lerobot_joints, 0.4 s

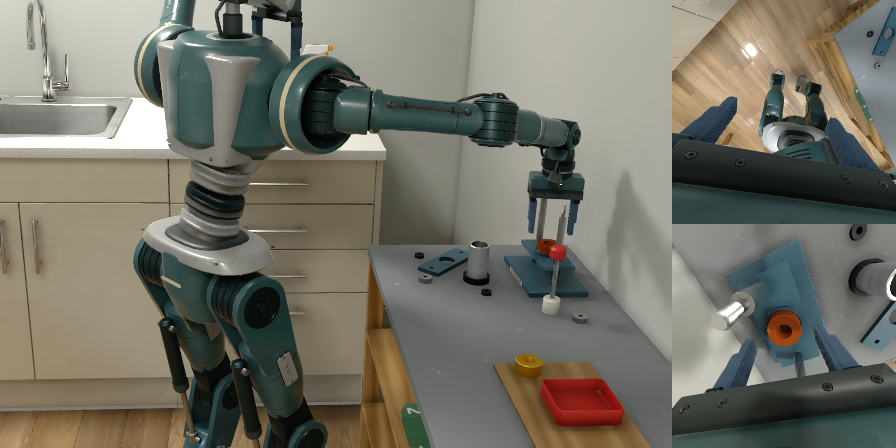R joints 87 50 -104 58 -83 75 -32, 555 -436 943, 0 -1 -100, -64 77 -1, 72. L joints 131 41 -82 122 -44 101 -92, 259 126 1270, 0 0 -100, 0 -100 0, 110. Torso joints 470. Base. Camera -1093 -1340 1626, 68 64 -36, 69 -72 4
{"right_j1.pos": 86.8, "right_j2.pos": 49.5, "right_j3.pos": -104.4, "right_j4.pos": 57.9, "right_j5.pos": -83.4, "right_j6.pos": 74.8, "right_j7.pos": -31.7, "right_grip.pos": 65, "left_j1.pos": 131.1, "left_j2.pos": 41.2, "left_j3.pos": -82.2, "left_j4.pos": 122.2, "left_j5.pos": -44.5, "left_j6.pos": 100.6, "left_j7.pos": -92.1, "left_grip.pos": 100, "t1.pos": 469.6, "forward.pos": 0.0, "left.pos": 0.0, "turn_left.pos": 0.0}

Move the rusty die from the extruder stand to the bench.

{"right_j1.pos": 82.8, "right_j2.pos": 47.6, "right_j3.pos": -104.3, "right_j4.pos": 54.6, "right_j5.pos": -83.1, "right_j6.pos": 71.4, "right_j7.pos": -33.0, "right_grip.pos": 56, "left_j1.pos": 131.1, "left_j2.pos": 41.2, "left_j3.pos": -82.2, "left_j4.pos": 122.2, "left_j5.pos": -44.5, "left_j6.pos": 100.6, "left_j7.pos": -92.1, "left_grip.pos": 100, "t1.pos": 469.7, "forward.pos": 0.0, "left.pos": 0.0, "turn_left.pos": 0.0}
